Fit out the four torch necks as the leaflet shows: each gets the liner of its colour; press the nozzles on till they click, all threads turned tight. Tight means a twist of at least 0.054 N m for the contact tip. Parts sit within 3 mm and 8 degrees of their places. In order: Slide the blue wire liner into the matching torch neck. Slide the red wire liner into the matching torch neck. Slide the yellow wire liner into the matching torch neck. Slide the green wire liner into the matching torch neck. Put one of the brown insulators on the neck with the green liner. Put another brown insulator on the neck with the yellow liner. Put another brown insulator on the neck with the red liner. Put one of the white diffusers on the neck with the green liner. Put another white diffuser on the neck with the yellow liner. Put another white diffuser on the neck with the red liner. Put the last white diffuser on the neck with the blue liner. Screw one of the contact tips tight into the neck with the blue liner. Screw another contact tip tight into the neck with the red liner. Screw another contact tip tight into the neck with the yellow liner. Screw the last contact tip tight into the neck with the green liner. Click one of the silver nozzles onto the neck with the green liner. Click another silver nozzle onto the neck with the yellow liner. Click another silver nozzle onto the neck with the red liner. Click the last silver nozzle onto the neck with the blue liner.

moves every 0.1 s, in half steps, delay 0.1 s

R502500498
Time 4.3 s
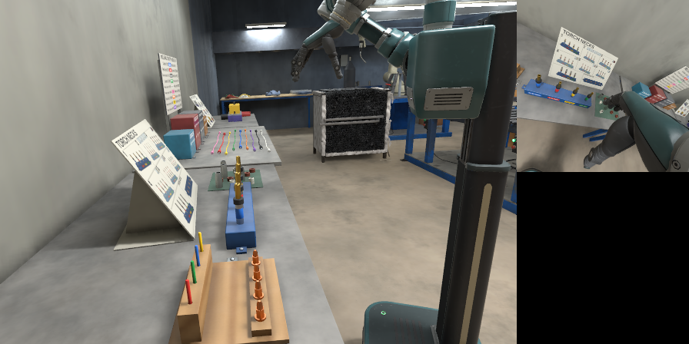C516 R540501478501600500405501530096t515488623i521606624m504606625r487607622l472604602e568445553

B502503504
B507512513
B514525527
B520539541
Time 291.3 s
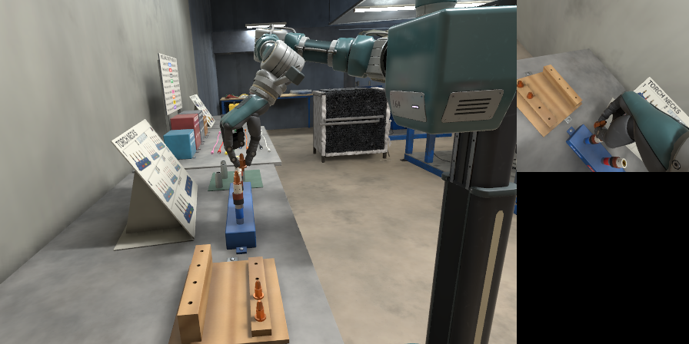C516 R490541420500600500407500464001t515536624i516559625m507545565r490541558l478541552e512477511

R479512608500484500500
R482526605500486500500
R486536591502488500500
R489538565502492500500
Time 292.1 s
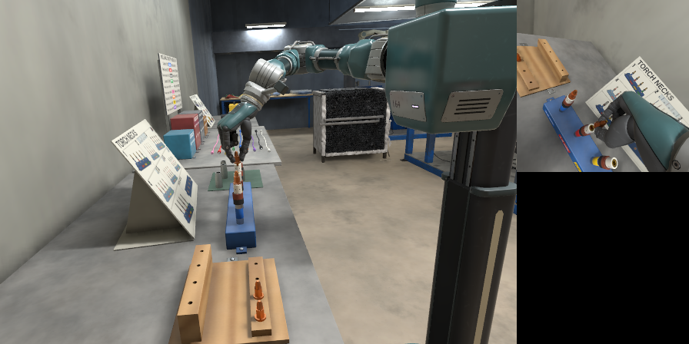C516 R485549451500600500413500451001t515536624i516559625m507545565r490541558l478541552e535486539

R502500498
hold
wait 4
R503498496
hold
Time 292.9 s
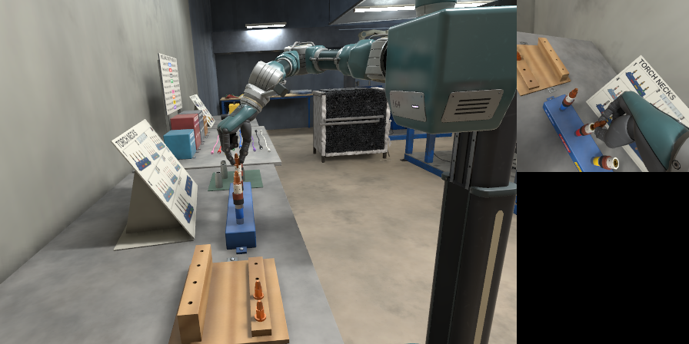C516 R485550451500600500413500451001t515536624i516559625m507545565r490541558l478541552e535486540

hold
hold
R502500498
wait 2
R502502498499500504500
R502504498497500506500
R502510498497500506500
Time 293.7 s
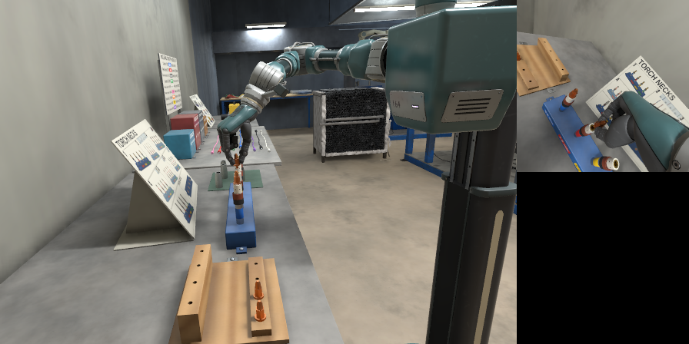C516 R485550451499600499413499450001t515536624i516559625m507545565r490541558l478541552e535487540

R502512498497500504500
R503512496
R503512496
R503512496
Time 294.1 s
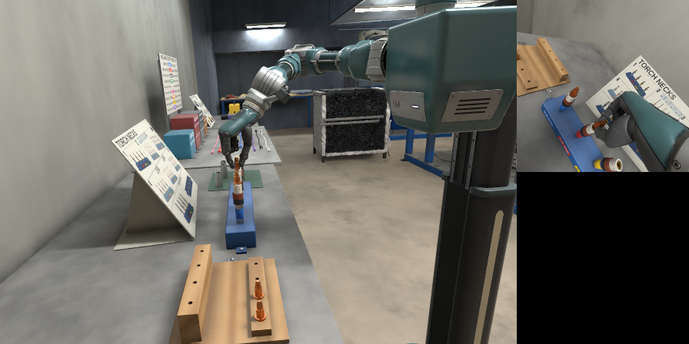C516 R484553451497600498413496451001t515536624i516559625m507545565r490541558l478541552e536488540

R502512498
hold
R502502498
hold
hold
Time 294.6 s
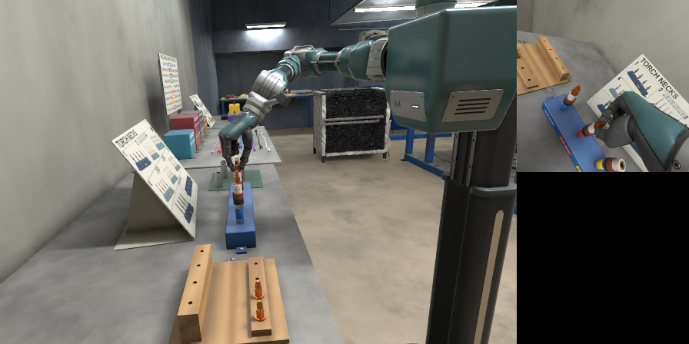C516 R485555451497600498413496451001t515536624i516559625m507545565r490541558l478541552e535489540

R502502498500524500500e487498488
R502502498500554500500t501506499r499501500
R503502496500586500500
R503502496500606500500
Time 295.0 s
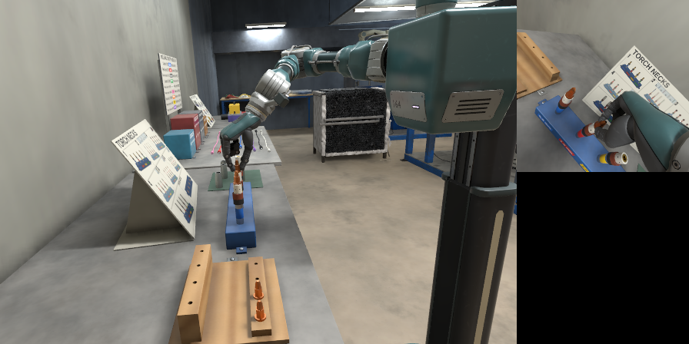C516 R485555451496600498404496472001t515536624i516559625m507545565r490542557l478541552e533489538

R503502494502616500500e407506399
R503504494502620500500
R503504494502620498500e422486387
R503504496502620498500e437458383
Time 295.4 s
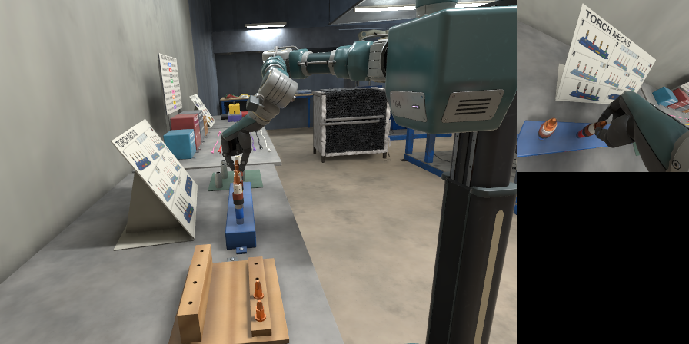C516 R485555450496600501412496548001t513536624i516559625m507545565r490542558l478541552e516491521

R501502496502620498500e453432387
R501502496502622500500e468434397
R500502498502622500500e478466422
R498502498502620500500t504506498
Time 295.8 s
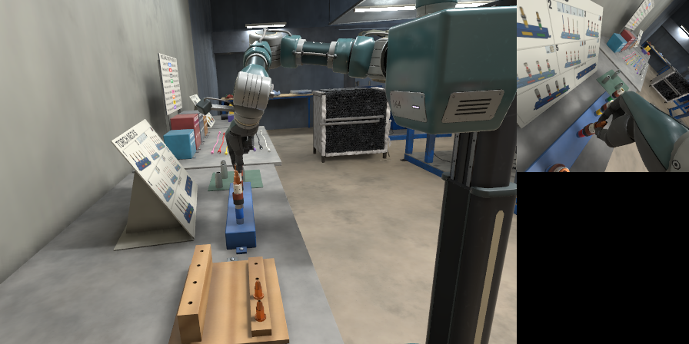C516 R485555450499600504475496597001t513536624i516559625m507545565r490542558l478541552e507480500

R498502498500620498500
R498502498500620500500
R498502498500620500500e497528504
R498502498500620500500
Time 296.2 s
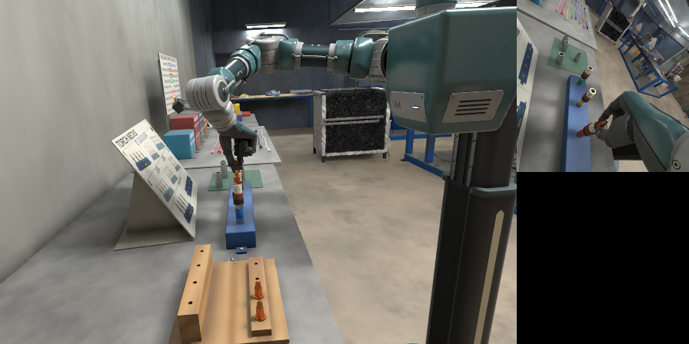C516 R484555450503600505554494584000t514537624i516560625m507545565r490542558l478541552e504483493

R498502500498622500500
R500502500498622500500
R500500500498620500500
R500502502498620500500e530506575
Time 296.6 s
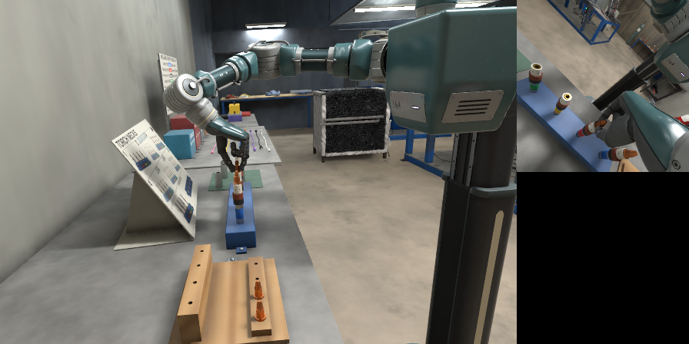C516 R484555450505600501598494518000t515537624i516560625m507545565r490542558l478541552e506488499

R500502502498620500500
R500500502500620500500
R500500502500620500500
R500500502498622502500t500505499
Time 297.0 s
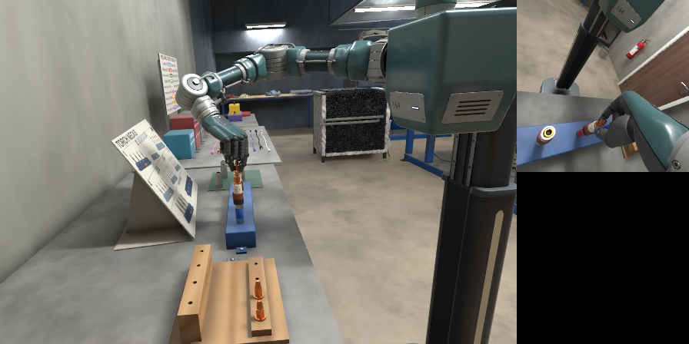C516 R484555450505600498581495441000t516537624i516560626m507545565r490542558l478541552e513488515

R502500502498622502500
R502500502498618502500
R502500500498604502500e567474559
R502500500498592502500
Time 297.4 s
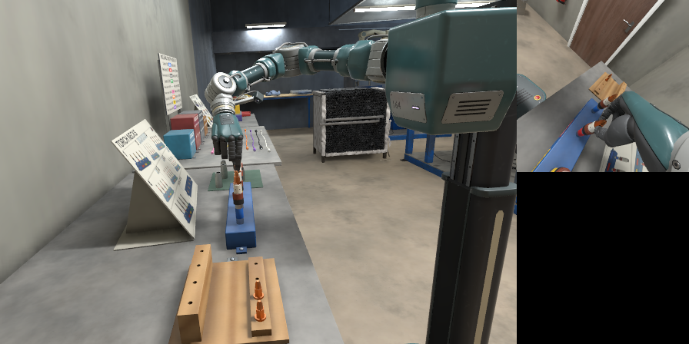C516 R484555451502600496513496401000t516537624i516560626m507545565r490542558l478541552e527487533

R502500500498578500500
R502500498498550500500
R500500498
hold
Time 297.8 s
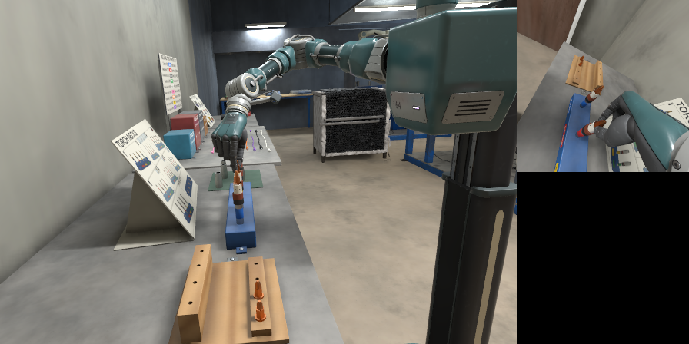C516 R484555451500600495469496405001t516536624i516559625m507545565r490542558l478541552e535481538

R500500498500500502500
hold
hold
R502500498500500500500
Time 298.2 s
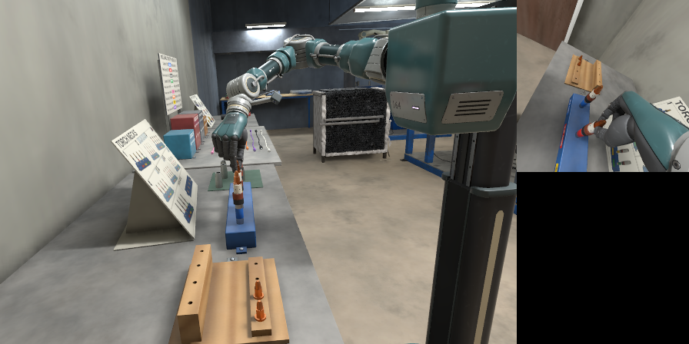C516 R484555451500600495468495405001t516536624i516559625m507545565r490542558l478541552e535480538

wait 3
R500500498502486500500t500503499i501495498
R500500498504470501500t500501500i500499500
R498500498504444501500t500499500i500501500
R500500498504422501500t499498500i499501500
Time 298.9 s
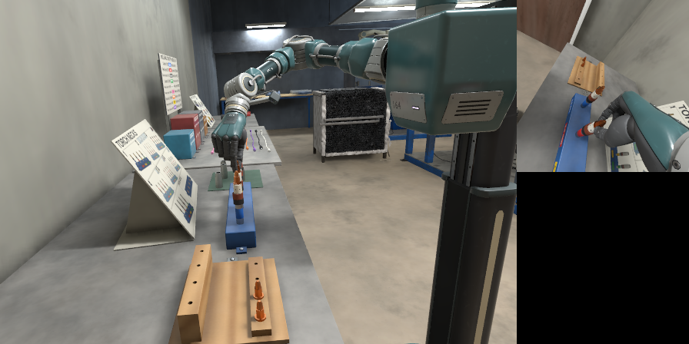C516 R484555451500600496477496403001t517536625i516560625m507545565r490542558l478541552e534481538

R501500496502402500500t499498500i500502500
R503500494502390500500t500497500i500502500
R505500495504386501500
R505498495504386503500t500498500i500501499e433500416
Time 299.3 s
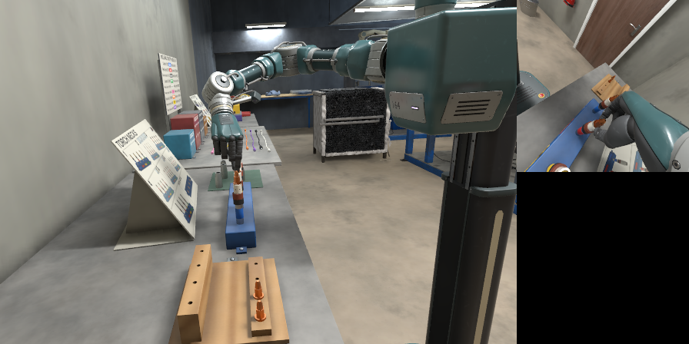C516 R484555451501600498538498408006t516534625i515564626m507545565r490542558l478541552e524487530

R505496495504386503500
R503498496504386503500
R503498496504386503500t500499500i500499500m500498503r500498503l500499503
R502500498502386500500t499499500m500499505r501497504l500499504
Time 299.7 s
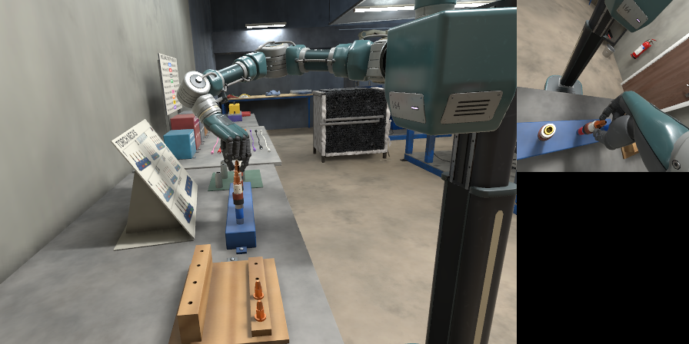C516 R484555450501600499592499462008t516532625i516564625m507545565r489542558l478541552e512487513

R504500499502386500500t499499500m499500504r500499506l500499502
R504500499502386502500m499501504l500500502e477468432
R503498496504386503500m500501503r500501503e486440436
R502498498504384503500m500500502r500500502l501500502e493438447
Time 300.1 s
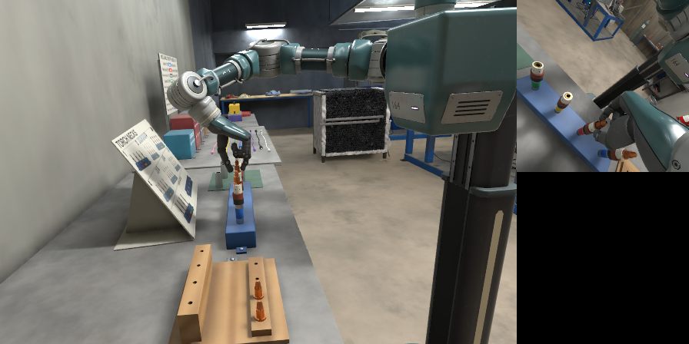C516 R484555450501600499592499538008t515531625i516564625m506544570r490540564l478540556e506485500

R502500498502384500500m500500502r500500502
R502500500500386500500l500500502
R502498500500388500500m500500502l500500502e508472503
R504498499502386502500
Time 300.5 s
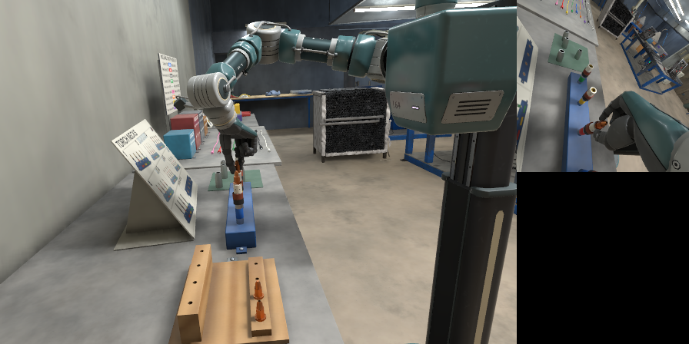C516 R484555450501600500537500593008t515531625i516563625m506544573r490540566l478540558e506475493

R504498499502386502500
R504500499500386500500l501499501
R502500498500388500500
R502498500500388500500
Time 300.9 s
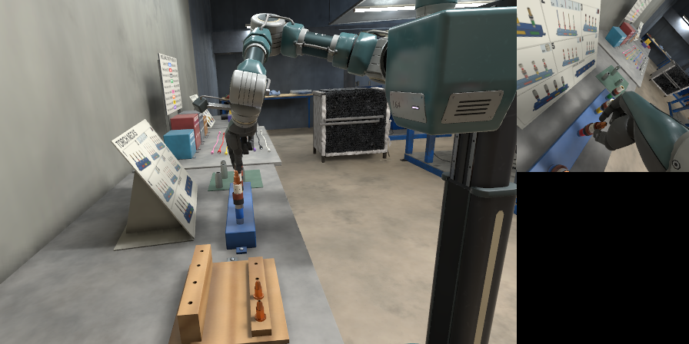C516 R484555450501600500460500592008t515531625i516563625m506544574r490540566l478539560e509470499

R502498498500388502500
R504498499500386500500
R504500499500386500500e564532612
R502498500500388500500e573550617
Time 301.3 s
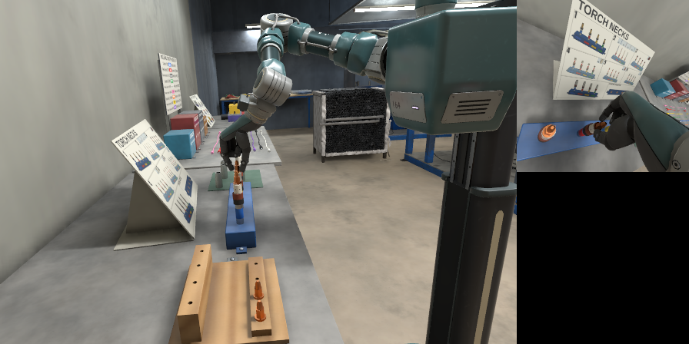C516 R484555450501600500407501537008t515531625i516563625m506544574r490540566l479539560e517468514

R500500502498392502500
R500498500498396502500
R498496498498428502500
R498496498498468502500
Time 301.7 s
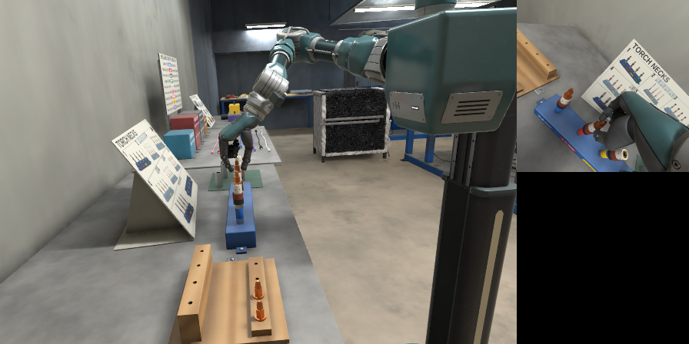C516 R485555451501600501407502463008t515531625i516563625m506544574r490540566l479539560e530475533

hold
R502500498498500500500
hold
hold
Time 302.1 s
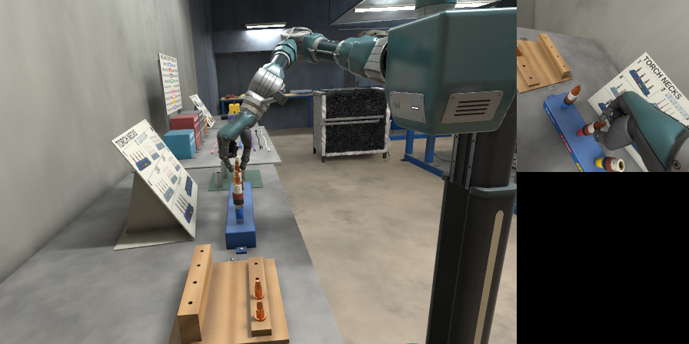C516 R484554450500600500413500450008t515531625i516563625m506544574r490540566l479539560e532475535

hold
hold
R502502498
hold
hold
